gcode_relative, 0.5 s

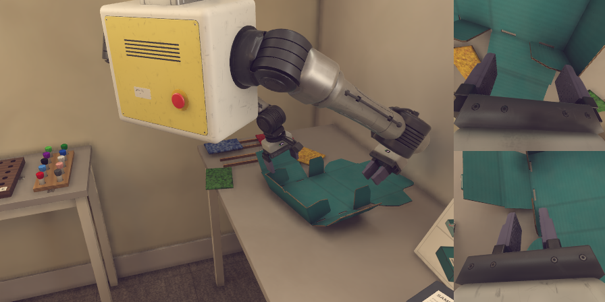R 456 -330 911, -69 40 -60, 50 87 0, 30. L 431 -31 899, 22 -13 -97, -85 47 -25, 90. Base. Camera -692 -619 1565, 72 53 -44, 57 -82 -6

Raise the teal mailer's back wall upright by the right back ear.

T1 G91 G1 X0.8 Y2.9 Z-55.1 A0.0 B0.0 C0.0 S13.7
T2 G91 G1 X0.0 Y0.0 Z0.0 A0.0 B0.0 C0.0 S90.0
